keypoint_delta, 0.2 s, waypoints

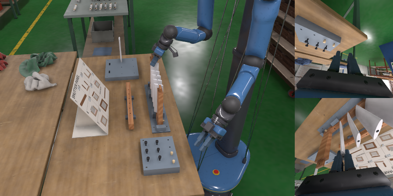R 21 723 1343, -41 90 14, -34 0 -94, 11. L 214 840 793, -57 75 -35, 52 0 -85, 24. Base. Camera 982, -1 59 81, 100 2 0

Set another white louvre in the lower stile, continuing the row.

R500507498497500490505500510 L500500500 B500500500
